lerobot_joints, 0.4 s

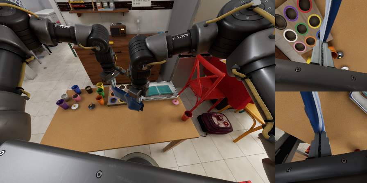R joints 113 -7 -104 101 -69 19 -44, 423 50 211, 0 0 -100, 89 -46 1, 2. L joints 114 30 -114 107 -72 16 49, 513 226 210, 0 -1 -100, -89 45 -1, 2. Torso joints 741. Base. Camera 127 12 634, 64 10 -76, 15 -99 0
{"right_j1.pos": 112.6, "right_j2.pos": -7.5, "right_j3.pos": -104.2, "right_j4.pos": 100.8, "right_j5.pos": -69.1, "right_j6.pos": 18.6, "right_j7.pos": -44.0, "right_grip.pos": 2, "left_j1.pos": 113.6, "left_j2.pos": 29.9, "left_j3.pos": -114.2, "left_j4.pos": 107.3, "left_j5.pos": -72.2, "left_j6.pos": 15.8, "left_j7.pos": 48.7, "left_grip.pos": 2, "t1.pos": 741.2, "forward.pos": 0.0, "left.pos": 0.0, "turn_left.pos": 0.0}

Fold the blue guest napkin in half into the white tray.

{"right_j1.pos": 112.8, "right_j2.pos": -4.2, "right_j3.pos": -106.3, "right_j4.pos": 102.7, "right_j5.pos": -68.4, "right_j6.pos": 16.9, "right_j7.pos": -50.4, "right_grip.pos": 0, "left_j1.pos": 114.8, "left_j2.pos": 26.7, "left_j3.pos": -116.5, "left_j4.pos": 108.0, "left_j5.pos": -68.2, "left_j6.pos": 15.1, "left_j7.pos": 57.2, "left_grip.pos": 0, "t1.pos": 741.0, "forward.pos": 0.0, "left.pos": 0.0, "turn_left.pos": 0.0}
